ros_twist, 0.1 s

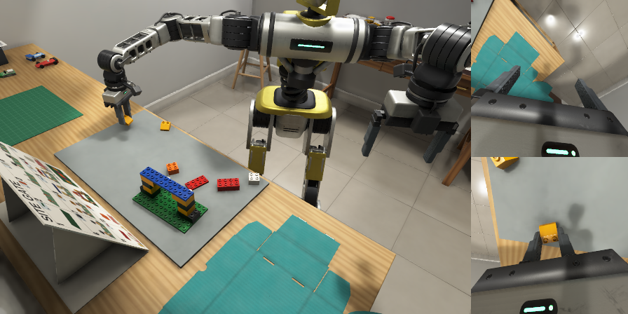R 155 -597 49, 0 0 -100, 99 -14 0, 30. L 499 157 286, 0 0 -100, 0 100 0, 110. Base. Camera 991 -116 661, -75 -7 -66, -13 99 3

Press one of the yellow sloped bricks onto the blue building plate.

right_twist: {linear: {x: 0.177, y: 0.157, z: 0.083}, angular: {x: -0.01, y: -0.01, z: -0.17}}
right_gripper: {position: 0.000}
left_twist: {linear: {x: 0.000, y: 0.000, z: 0.000}, angular: {x: 0.00, y: 0.00, z: 0.00}}
left_gripper: {position: 0.110}
cmd_vel: {linear: {x: 0.000, y: 0.000}, angular: {z: 0.00}}
